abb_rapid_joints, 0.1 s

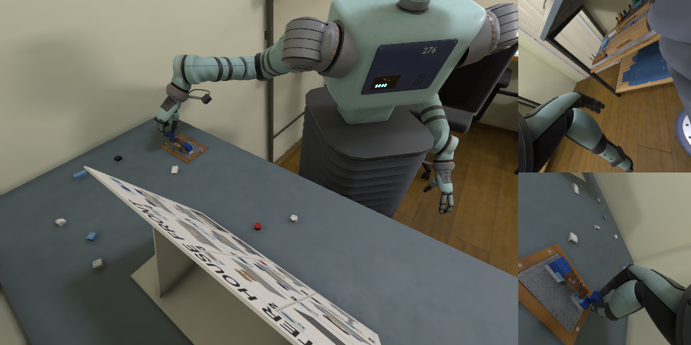R joints -50 14 74 125 78 -80 15, -4 -635 850, -20 -19 -96, 68 -74 1, 5, tips 13 27 104, 13 51 106, 6 37 55. L joints -42 14 -13 120 5 -33 20, 174 250 571, -1 0 -100, -100 0 1, 81, tips 13 10 103, 18 -89 104, 3 -90 105. Torso joints 176. Base. Camera 692 -418 1286, -73 6 -68, 12 99 -4
T_ROB_R: MoveAbsJ [-49.5,13.8,74.0,124.7,78.2,-80.0,15.4], vmax, fine, tool0;
T_ROB_R: g_MoveTo 4.5;
T_ROB_R: Set_thumb [13.1,27.0,104.4];
T_ROB_R: Set_index [12.9,50.9,105.9];
T_ROB_R: Set_middle [5.7,37.3,54.9];
T_ROB_L: MoveAbsJ [-42.2,14.0,-12.8,119.8,5.2,-32.8,20.5], vmax, fine, tool0;
T_ROB_L: g_MoveTo 80.6;
T_ROB_L: Set_thumb [12.7,10.3,103.3];
T_ROB_L: Set_index [17.8,-89.0,104.3];
T_ROB_L: Set_middle [3.5,-89.5,105.3];
Set_torso [176.3];
Set_base [0.0,0.0,0.0];

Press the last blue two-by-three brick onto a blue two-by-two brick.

T_ROB_R: MoveAbsJ [-49.3,13.3,73.8,124.1,78.6,-79.0,12.8], vmax, fine, tool0;
T_ROB_R: g_MoveTo 0.0;
T_ROB_R: Set_thumb [13.2,34.0,102.4];
T_ROB_R: Set_index [14.6,43.4,103.8];
T_ROB_R: Set_middle [5.7,37.4,54.7];
